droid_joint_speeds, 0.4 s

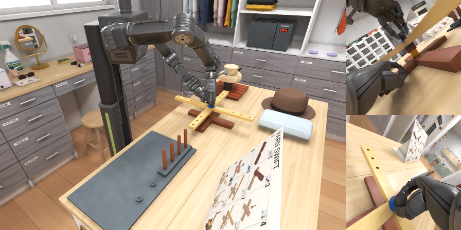R joints 101 6 -137 82 95 -82 158, 519 -133 116, 0 0 -100, 4 -100 0, 29, tips 11 19 104, 20 60 106, 5 60 105, -8 34 48, -18 34 44. L joints 28 26 -66 85 -1 -13 48, 506 -28 -2, 29 -41 -87, -69 54 -49, 0, tips 28 -66 79, 24 -92 102, 4 -33 54, -8 -32 49, -18 -32 46. Torso joints 841. Base. Camera 499 -1090 629, -16 83 -54, 98 18 -1

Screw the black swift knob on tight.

[0.12, 0.04, -0.10, 0.31, -0.32, 0.23, -0.22, 0.81, -0.009, -0.031, 0.007, 0.002, 0.020, 0.006, 0.000, 0.014, 0.004, 0.000, 0.002, -0.003, -0.001, 0.001, 0.001, 0.00, 0.00, 0.00, 0.01, 0.00, -0.01, 0.00, 1.00, 0.000, 0.000, 0.000, 0.000, 0.000, 0.000, 0.000, 0.000, 0.000, 0.000, 0.000, 0.000, 0.000, 0.000, 0.000, -0.002, 0.000, 0.000, 0.000]
